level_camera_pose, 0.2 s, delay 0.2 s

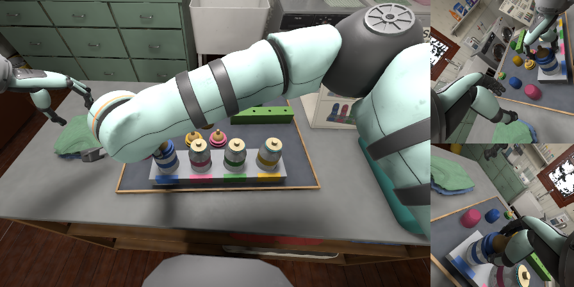R -132 353 254, 2 100 2, -12 -1 99, 43, tips 12 12 104, 18 67 105, 3 68 105. L -302 279 287, 0 100 0, -63 0 -78, 46, tips 12 -10 105, 18 -68 105, 3 -69 105. Base. Head 3 45. Camera 493, -1 81 59, 100 1 0
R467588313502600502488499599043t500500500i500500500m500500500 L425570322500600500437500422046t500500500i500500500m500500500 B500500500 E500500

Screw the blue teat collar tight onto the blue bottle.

R467587314501600501434499575028t505544483i499469491m501482495 Lt500501500m500499500
